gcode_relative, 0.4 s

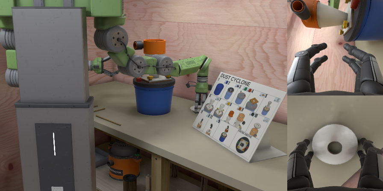R 453 -655 20, 0 0 -100, 96 -26 0, 125, tips 19 -71 148, 18 70 148, -18 70 148, -18 -69 148. L 542 -192 240, 7 -100 0, -7 0 -100, 40, tips 19 28 147, 18 -28 147, -18 -28 146, -18 28 146. Base. Camera -1388 -360 594, 96 1 -27, 1 -100 0

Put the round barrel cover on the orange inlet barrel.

T1 G91 G1 X0.5 Y0.0 Z-1.6 A0.0 B0.0 C0.0 S112.6
T1 M100 (thumb) 0.0 7.2 -0.5
T1 M100 (index) 0.0 -9.5 -0.1
T1 M100 (middle) 0.0 -9.1 0.0
T1 M100 (ring) 0.0 8.3 0.0
